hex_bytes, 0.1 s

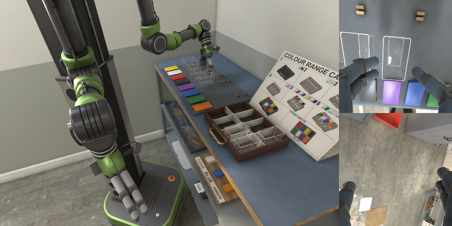R -140 469 262, 33 83 -45, 50 -56 -67, 126, tips 0 -75 146, 12 74 147, -12 74 147. L 181 539 1123, 0 100 0, 31 0 -95, 53, tips 0 35 145, 12 -34 147, -12 -35 147. Base. Camera 643, -5 60 79, 100 9 0

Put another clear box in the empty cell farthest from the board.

80080080080080080000080080080080080080080080080080580187C80380B8008E0800800800800800800800800800800800800
